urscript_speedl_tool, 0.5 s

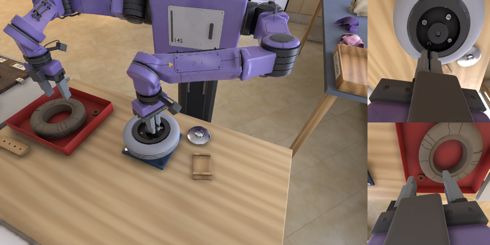R -429 466 563, 0 100 0, -98 0 21, 56. L -87 495 437, 0 100 0, 72 0 69, 8. Base. Camera 637, 1 73 68, 100 -2 0

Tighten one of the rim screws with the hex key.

speedl(in_tool([0.000, 0.000, 0.000, 0.00, 0.00, 0.00]), a=5) # right
rq_move(102) # right
speedl(in_tool([0.003, -0.005, 0.000, -0.01, 0.00, 1.02]), a=5) # left
rq_move(255) # left
set_base([0.000, 0.000, 0.000])
